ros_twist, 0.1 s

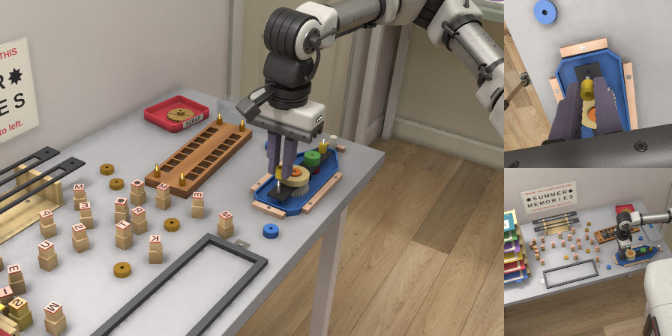R 576 210 73, 0 0 -100, 98 19 0, 14. Camera 60 888 602, 55 -65 -53, -74 -67 5

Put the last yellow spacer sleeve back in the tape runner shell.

twist: {linear: {x: 0.000, y: 0.000, z: -0.024}, angular: {x: 0.00, y: 0.00, z: 0.00}}
gripper: {position: 0.009}
